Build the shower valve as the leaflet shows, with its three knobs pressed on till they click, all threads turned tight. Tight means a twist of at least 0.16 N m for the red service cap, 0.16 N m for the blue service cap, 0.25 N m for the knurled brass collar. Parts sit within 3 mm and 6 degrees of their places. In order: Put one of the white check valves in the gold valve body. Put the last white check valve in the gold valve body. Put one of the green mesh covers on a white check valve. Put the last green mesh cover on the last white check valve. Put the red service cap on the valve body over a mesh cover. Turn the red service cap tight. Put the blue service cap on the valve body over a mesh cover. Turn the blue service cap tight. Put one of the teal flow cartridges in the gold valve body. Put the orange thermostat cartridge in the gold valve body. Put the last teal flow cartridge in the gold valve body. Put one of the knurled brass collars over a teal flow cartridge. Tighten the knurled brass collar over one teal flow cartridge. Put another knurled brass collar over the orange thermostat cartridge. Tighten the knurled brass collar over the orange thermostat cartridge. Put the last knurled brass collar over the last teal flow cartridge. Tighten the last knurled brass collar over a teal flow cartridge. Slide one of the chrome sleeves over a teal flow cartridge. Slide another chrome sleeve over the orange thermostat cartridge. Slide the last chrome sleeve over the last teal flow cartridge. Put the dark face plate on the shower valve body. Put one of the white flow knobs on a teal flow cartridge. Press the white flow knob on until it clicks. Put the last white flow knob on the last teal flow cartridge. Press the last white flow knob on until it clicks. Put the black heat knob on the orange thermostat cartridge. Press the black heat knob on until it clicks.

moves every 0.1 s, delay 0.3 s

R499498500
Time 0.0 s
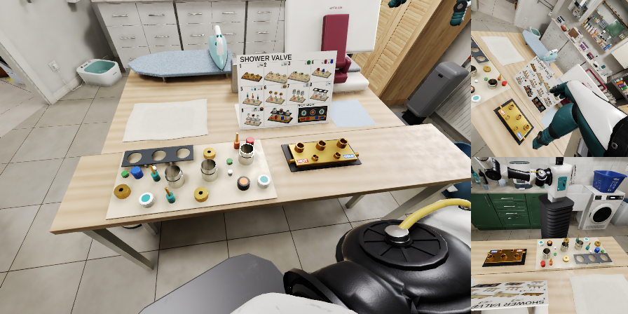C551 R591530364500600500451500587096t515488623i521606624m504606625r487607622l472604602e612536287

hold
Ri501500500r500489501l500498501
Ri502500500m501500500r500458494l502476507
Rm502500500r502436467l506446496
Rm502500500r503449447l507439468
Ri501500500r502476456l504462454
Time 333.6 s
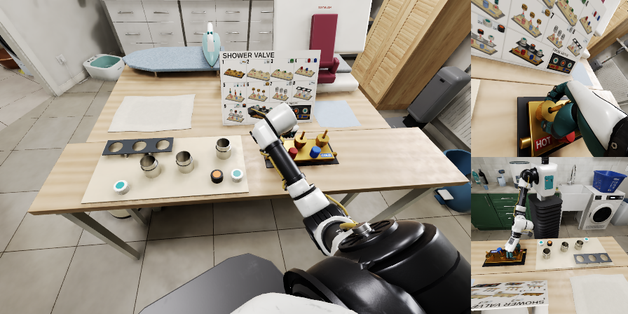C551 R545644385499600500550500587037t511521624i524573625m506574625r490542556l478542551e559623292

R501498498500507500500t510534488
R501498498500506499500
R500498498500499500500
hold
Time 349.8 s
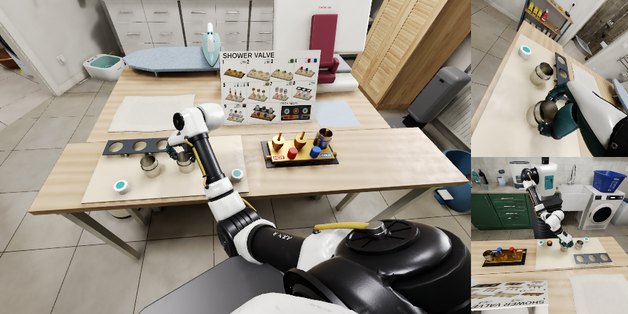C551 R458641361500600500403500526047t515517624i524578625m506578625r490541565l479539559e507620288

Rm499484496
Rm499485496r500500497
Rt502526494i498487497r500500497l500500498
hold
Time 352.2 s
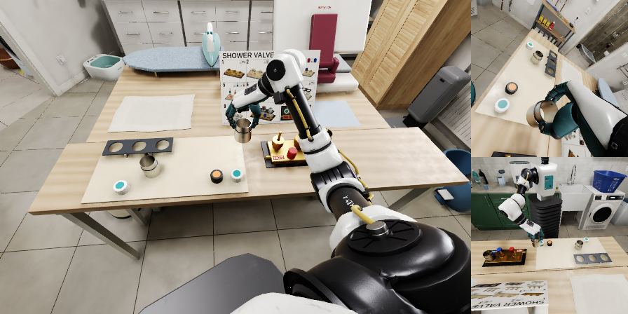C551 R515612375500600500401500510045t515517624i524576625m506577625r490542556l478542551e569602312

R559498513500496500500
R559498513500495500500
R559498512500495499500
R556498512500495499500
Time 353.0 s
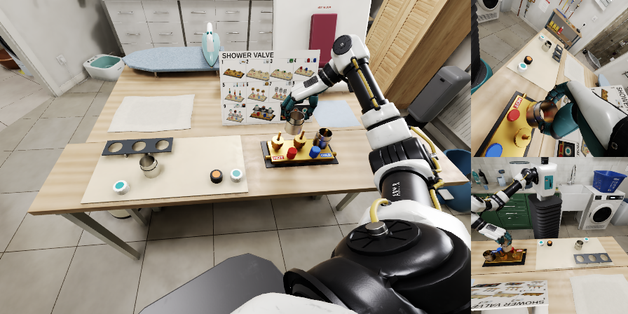C551 R560612386500600500400500499045t515517624i524576625m506576625r490542556l478542551e588582312

hold
hold
hold
hold
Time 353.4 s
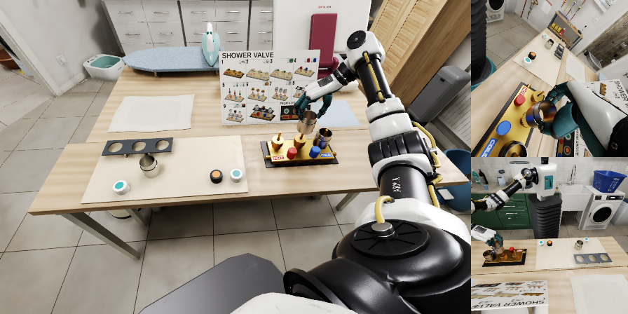C551 R567613387500600500400500497045t515517624i524576625m505576625r490542556l478542551e586581314

R498503498
R497509499
R498517499
R499521499
R499523498
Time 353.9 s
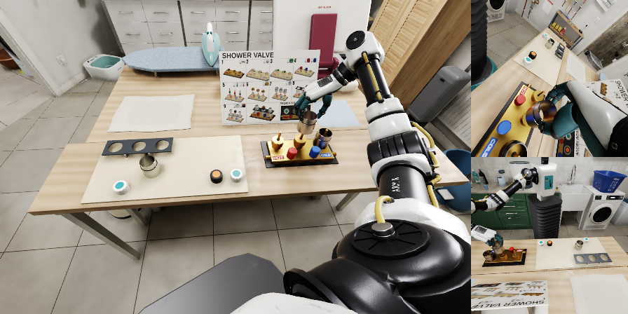C551 R567614387500600500400500497045t515517624i524576625m505576625r490542556l478542551e586582314

R499521498
R500515498501500500500
R499511498
R499512498
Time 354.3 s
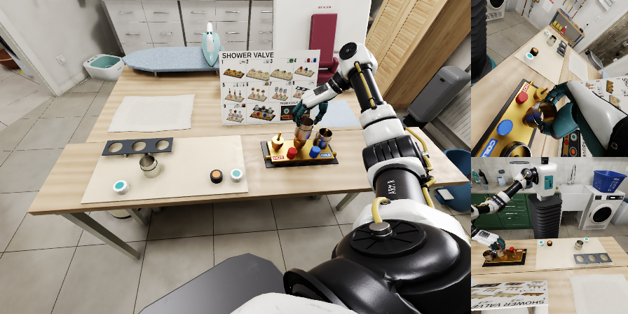C551 R566623387500600500400500497045t515517624i524576625m505576625r490542556l478542551e585585313

R499515498
R500517498
R500516498
R499513498
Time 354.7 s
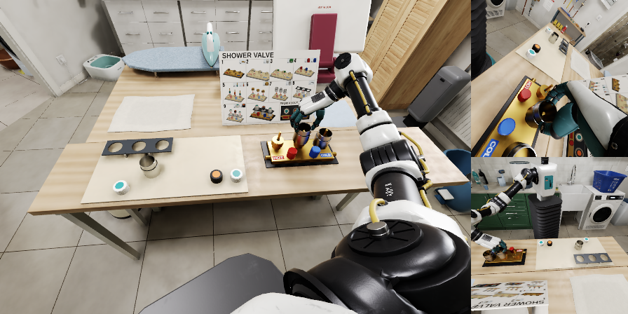C551 R566629388500600500400500497045t515517624i524576625m505576625r490542556l478542551e584587313

R499509498
hold
R499501498
hold
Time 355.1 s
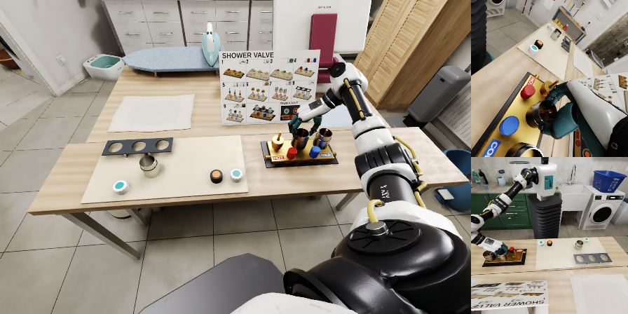C551 R566636387500600500400500497044t515517624i524576625m505576625r490542556l478542551e583589312

hold
R499499498t500514498i498493499m501494499
R499498498t500501500i500500501m500500501
Rt500498500i500502500m500502500
R499497498t500496500i500504500m500504500
R499490498500500500500t500492499i500509499m500509499r500499502l500499501
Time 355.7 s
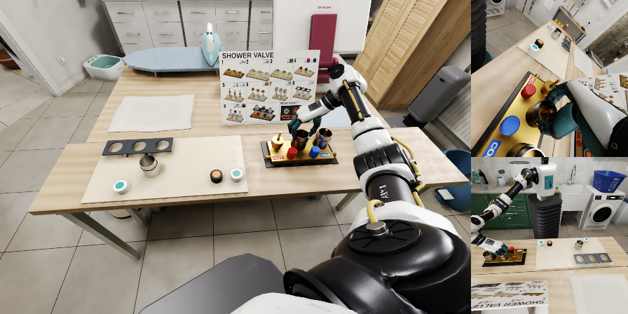C551 R566636388500600500400500497046t515516625i524576626m506576625r490542556l478542551e583589313

R496482498t500492500r500497503l501497503
R485473497500499500500t500496500i500505500r500498506l501498505
R471469496500497500500t500499500i499502500m501502500r500499504
R455474495500495500500r500500503
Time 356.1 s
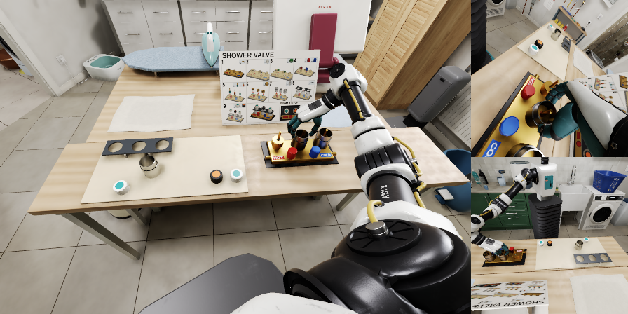C551 R566633387500600500400500497061t515508624i524584625m506584625r490541557l478540552e583589312

R444484495500494500500r500500502l500501503
R438494495500494500500r500500502
R438497495500494500500r500500502
R440498495500494500500r500500502l500500501
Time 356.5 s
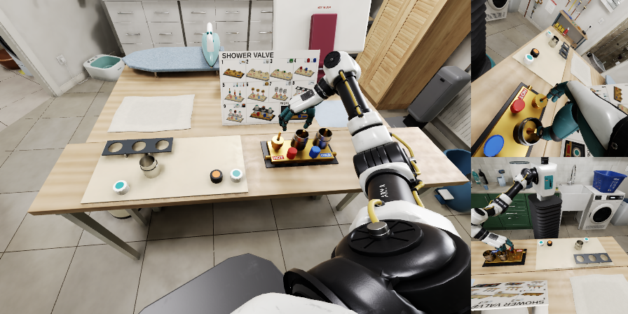C551 R551625386500600500400500491064t515507624i524586625m506586625r490540562l478539556e580591314

R440498494500494501500r500500502
R439498494500494501500r500500502l500499501
R439498494500493500500
R439498493500493500500
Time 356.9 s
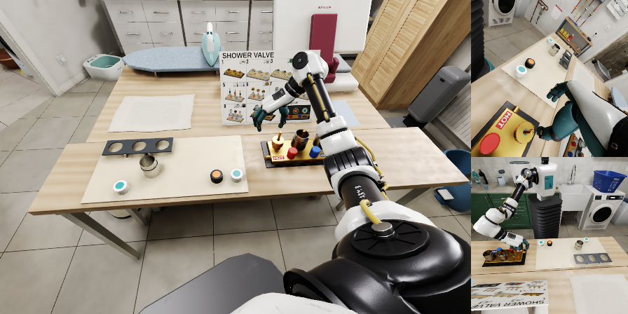C551 R528624385500600500401500483064t515508624i523586625m506586625r490540565l478540558e564598317

R440498492500494500500l501500501
R441498489500494500500
R441498486501494500500
R442498482501494500500
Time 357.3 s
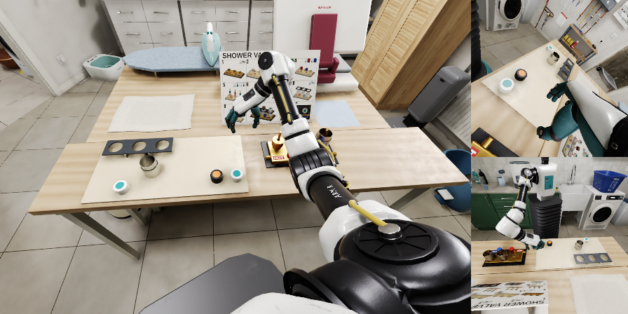C551 R505624382500600500403500475064t515508624i523586625m506586625r490540566l478539559e544602319

R442498479500494500500
R443498478500494500500
R443498477500494500500
R443499476500494500500
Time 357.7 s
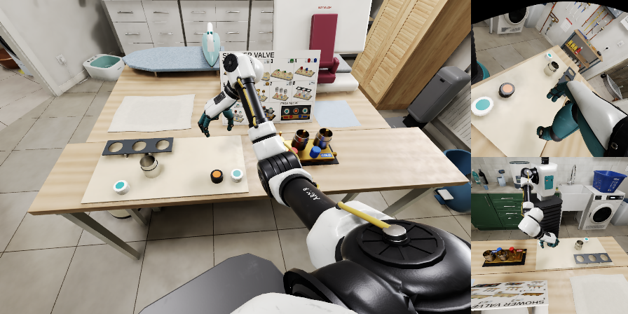C551 R482624377500600500406500467064t515508624i523586625m506586625r490540566l479539560e525603317

R444498476500494500500
R443498477501494500500
R443498477501494500500
R444500477500494500500
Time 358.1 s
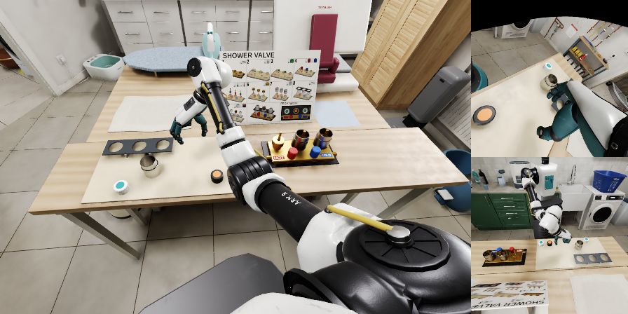C551 R461624368500600500409500460064t515508624i523586625m506586625r490540566l479539560e508602312

R446503477500495500500
R451512479500495501500
R459521483501496501500
R476524489
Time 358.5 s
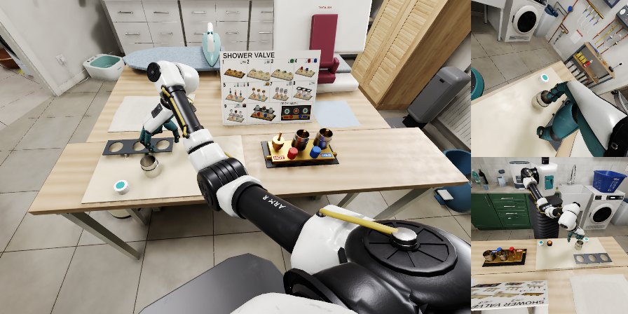C551 R439625360501600500412500453064t515508624i523586625m506586625r490540566l479539560e493596306

R489520495501499500500
R498511498
hold
hold
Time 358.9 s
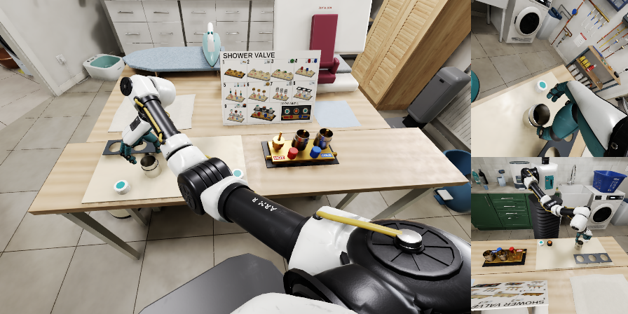C551 R429633355500600500414500449064t515508624i523586625m506586625r490540566l479539560e488593303

hold
R500506499
R501512501
R501516501
R500513500
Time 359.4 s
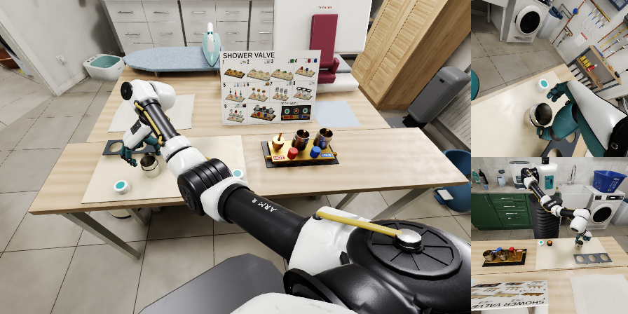C551 R428635355500600501414500449064t515508624i523586625m506586625r490540566l479539560e488593303

R500508498
R500503498500500500500
hold
Rt500507500i500494500m500494500
